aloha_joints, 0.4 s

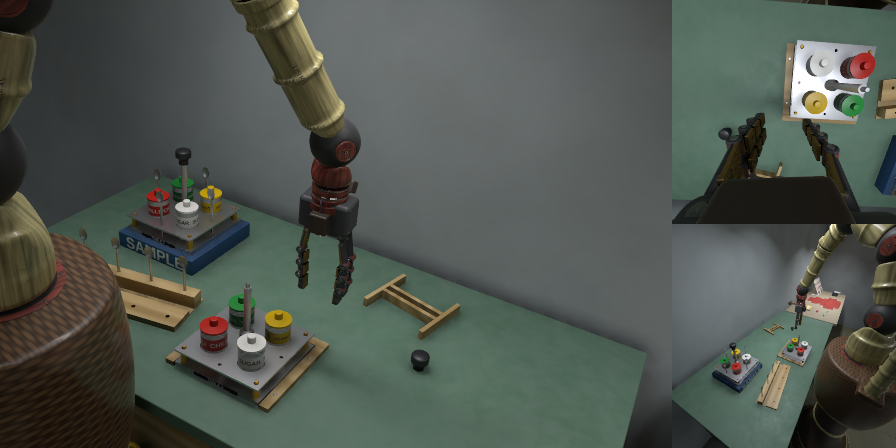R joints 24 17 39 94 1 30 139, 504 -211 186, 0 1 -100, -28 96 1, 60. Torso joints 387. Base. Camera -297 -838 896, 69 52 -50, 64 -77 8
[0.426, 0.292, 0.679, 1.649, 0.018, 0.522, 2.417, 0.46, 0.387, 0.000, 0.000, 0.000]

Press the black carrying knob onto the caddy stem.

[0.488, 0.506, 0.622, 1.421, 0.005, 0.583, 2.145, 0.46, 0.387, 0.000, 0.000, 0.000]
